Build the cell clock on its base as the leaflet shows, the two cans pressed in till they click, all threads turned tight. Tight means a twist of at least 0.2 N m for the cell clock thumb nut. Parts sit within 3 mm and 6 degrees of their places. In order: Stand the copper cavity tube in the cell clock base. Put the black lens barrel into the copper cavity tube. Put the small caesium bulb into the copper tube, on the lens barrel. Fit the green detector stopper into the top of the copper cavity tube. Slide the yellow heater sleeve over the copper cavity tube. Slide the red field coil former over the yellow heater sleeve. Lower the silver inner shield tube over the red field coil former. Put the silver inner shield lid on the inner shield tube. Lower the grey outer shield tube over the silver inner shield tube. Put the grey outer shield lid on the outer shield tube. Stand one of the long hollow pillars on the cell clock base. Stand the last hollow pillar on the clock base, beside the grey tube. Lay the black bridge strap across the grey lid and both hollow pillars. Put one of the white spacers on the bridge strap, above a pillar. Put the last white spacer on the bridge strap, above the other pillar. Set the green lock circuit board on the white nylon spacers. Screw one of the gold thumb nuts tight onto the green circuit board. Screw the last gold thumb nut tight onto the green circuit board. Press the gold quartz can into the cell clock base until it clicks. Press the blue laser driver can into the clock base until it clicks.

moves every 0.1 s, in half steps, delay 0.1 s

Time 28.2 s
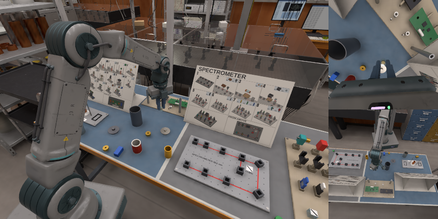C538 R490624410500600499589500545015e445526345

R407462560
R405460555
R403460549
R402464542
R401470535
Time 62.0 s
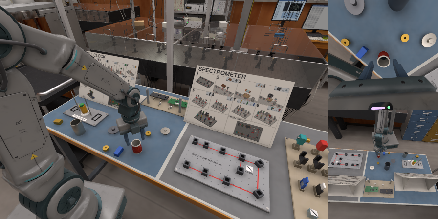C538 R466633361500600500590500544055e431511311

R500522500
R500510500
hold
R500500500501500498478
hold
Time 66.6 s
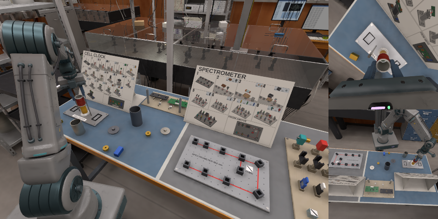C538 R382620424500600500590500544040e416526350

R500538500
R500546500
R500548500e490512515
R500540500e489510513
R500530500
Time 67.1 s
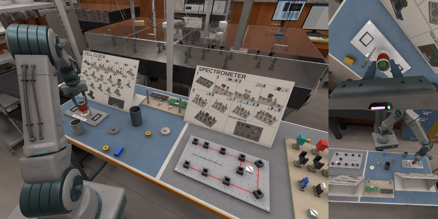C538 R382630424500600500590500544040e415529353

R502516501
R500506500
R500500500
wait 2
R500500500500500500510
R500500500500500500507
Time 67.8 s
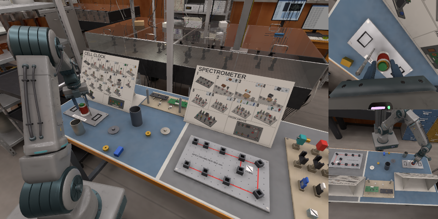C538 R382633424500600500590500544040e414530355

hold
hold
R500490500
R500472500
R495456493
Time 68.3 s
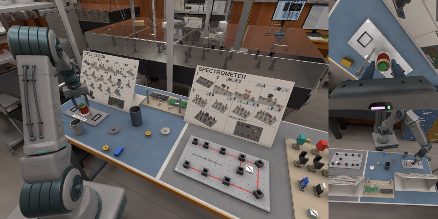C538 R382633425500600500590500544047e414530355

R485454480
R471460455
R460472426
R467484402
R492496392
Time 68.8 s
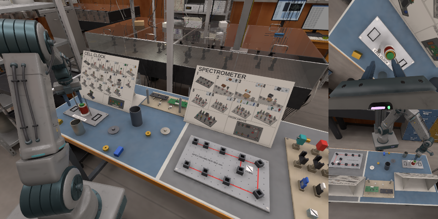C538 R376623414500600500590500544047e413522342

R527502398500500500518
R558506410
R566510432
R556512456
R535510477
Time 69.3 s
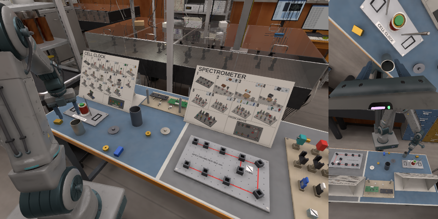C538 R386624391499600501590500544065e418514325

R518506491
hold
hold
hold
R497508501
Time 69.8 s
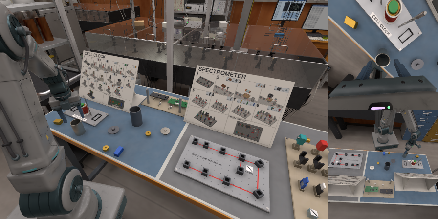C538 R389625389500600500590500544065e419514324

R496518500
R496532500
R498538499
R498534499
R500526500
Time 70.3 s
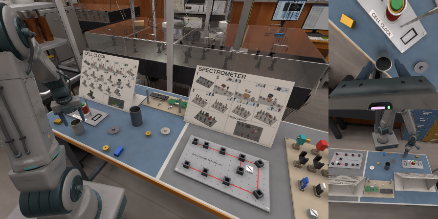C538 R388632389500600500590500544065e418516329

hold
R503504499
hold
R500500500500500500477
hold
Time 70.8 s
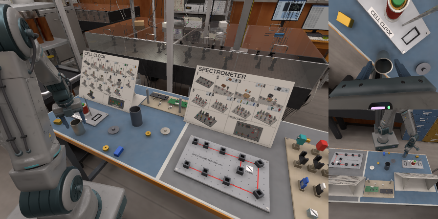C538 R388634389500600500590500544060e418516330

hold
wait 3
R500484500501500498504
R497468501
R484454510500500500500
R468450520
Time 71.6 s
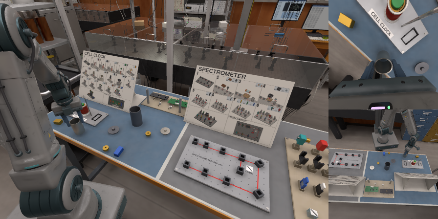C538 R388631389500600500590499544049e418515328

R451448538
R442448552
R448450568
R462452579
R487454587
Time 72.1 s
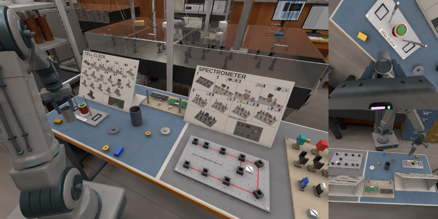C538 R376618400500600500590500544049e415517332

R511460589
R531472584501500503500
R542484571
R533502547502500501500
R519514525
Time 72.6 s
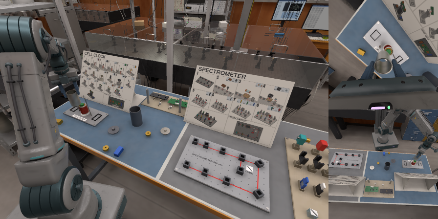C538 R379610421499600499590501545049e415523345

R507514508
R502504501
hold
hold
hold
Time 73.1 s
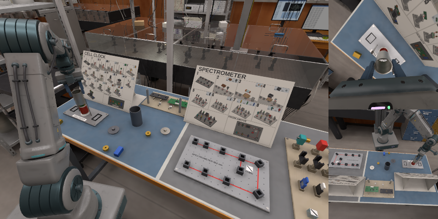C538 R382612424499600500590501544049e416525347

hold
R501498498
R503498499
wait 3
R500508500
R500518500
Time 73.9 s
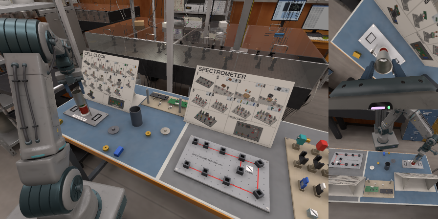C538 R382613424499600500590501545049e416525347

R500524500
R500524500
R501532498
R500544500
R500552500
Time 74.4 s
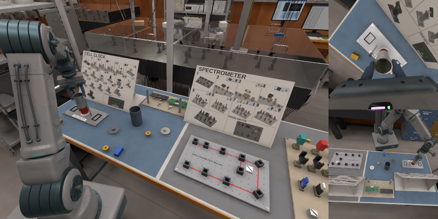C538 R382619424499600500590501544049e415526349

R500550500
R501536498
R501522498
R500508500
hold
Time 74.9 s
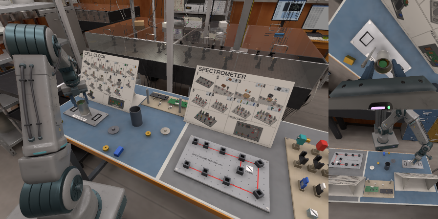C538 R382630424499600500590501544049e415529353

hold
R500500500500500500510
R500500500500500500507
hold
hold
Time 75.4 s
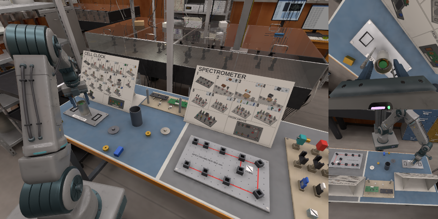C538 R382630424499600500590500544056e414529353

R500490500
R500472500
R504444497
R511418496
R523410493
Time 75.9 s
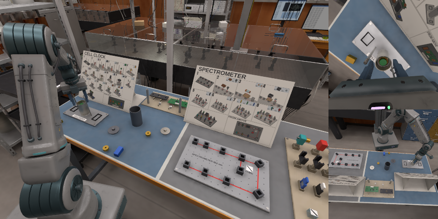C538 R382623424499600500590500545056e415526349

R538422489
R558448481
R576476474
R592498471498500499476
R601510469
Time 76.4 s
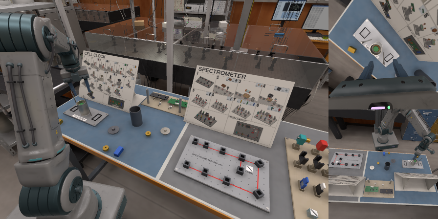C538 R396609420499600501590500545056e422520339

R606514469
R607514467
R607516467
R607516467
R607518467
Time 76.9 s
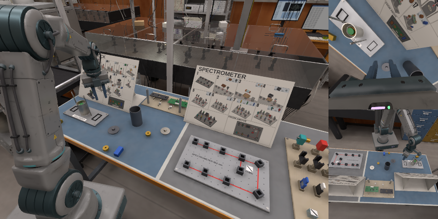C538 R423612412499600500589500545032e428516331

R607518467
R607518467
R607518467
R607522467
R607526467
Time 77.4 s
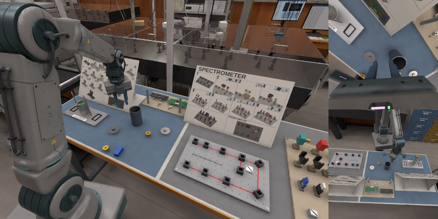C538 R450617404499600500589500545032e435516328

R606528469
R604530468
R601534469
R601540470
R596546471
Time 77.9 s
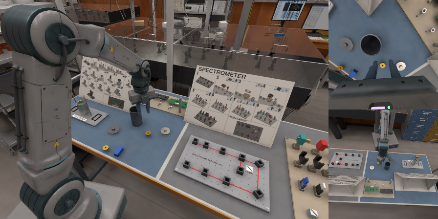C538 R474624396499600500590501545032e442517329

R593552471
R576550476
R552542483
R528528491
R511514496
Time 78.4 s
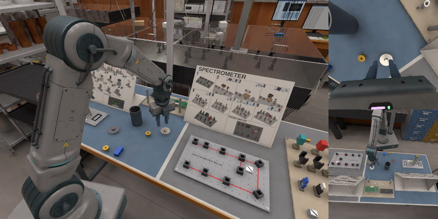C538 R495636390499600500589501545032e453523334

R502504501
hold
hold
hold
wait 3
R504512497
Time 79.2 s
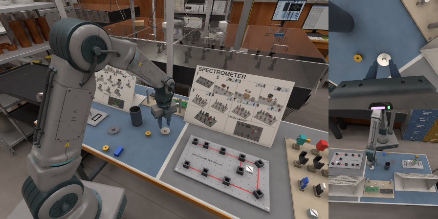C538 R496638390500600500590500545032e454523335

R506526496
R506534496
R503532499
R500520500
hold
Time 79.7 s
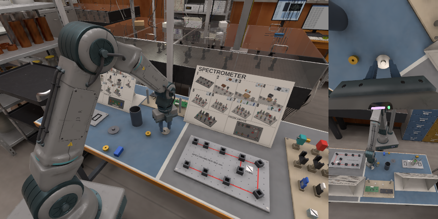C538 R497644389500600500590500545032e457526338

hold
R498500499500500500478
hold
R500500500
hold
R500500500500500500495
R500500500500500500504
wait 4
R500482500
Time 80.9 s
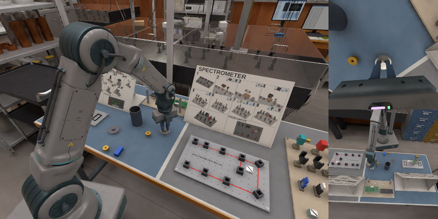C538 R497644389500600500590500545015e457526338

R497462501
R482438505
R462428511
R438424519
R422428525
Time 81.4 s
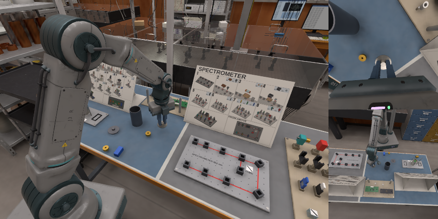C538 R490630392500600500590500545015e449520332

R409438528
R404446529
R402454529
R401460530
R399468531
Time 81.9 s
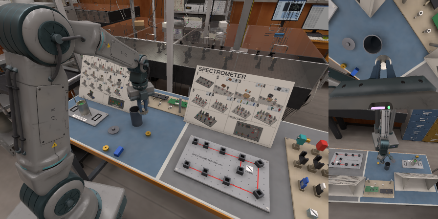C538 R469617398500600500590500545015e439516327

R396472532
R395474534
R395476534
R395480534
R394482531
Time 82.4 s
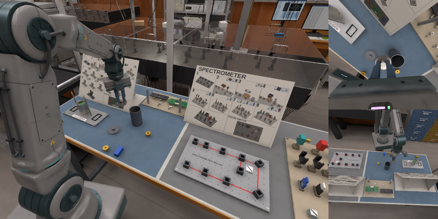C538 R439610407500600500590500544015e431515327

R393482533
R393482533
R393484533
R393484533
R393484533
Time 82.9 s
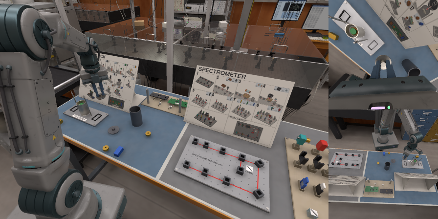C538 R412606415500600500590500544015e425517333

R395486534502500501500
R398492533
R404496529
R427506523
R453518515
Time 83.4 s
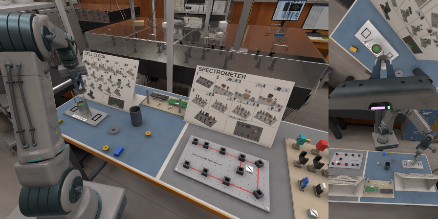C538 R389604422500600500590500544015e419521341

R471544510
R479566508
R485570504
R492554503
R497528501
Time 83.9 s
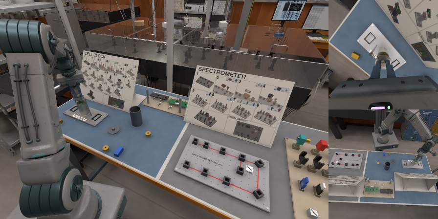C538 R382617424500600500590500544015e416525348

hold
hold
R503498499
hold
hold
hold
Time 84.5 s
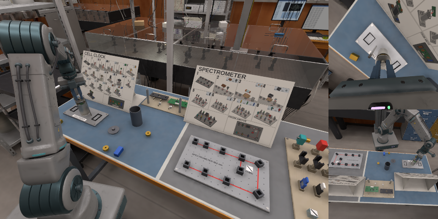C538 R382619424499600500590500544015e415526350

R501498498
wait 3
R500510500
R500520500
R500524500
R500518500
R500510500
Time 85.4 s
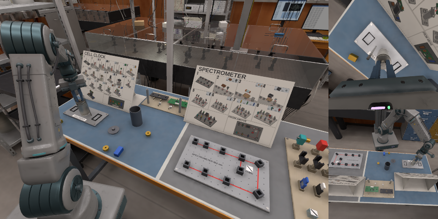C538 R382623424499600500590500544015e415527351

hold
hold
R500502500500500500510
R500502500500500500508
hold
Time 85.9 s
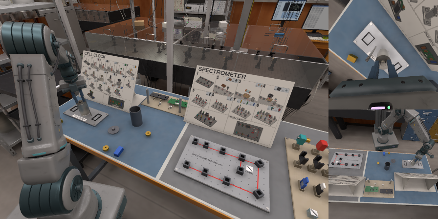C538 R382624424499600500590500544024e415527351

hold
R500490500
R500472500
R508450497
R521432492
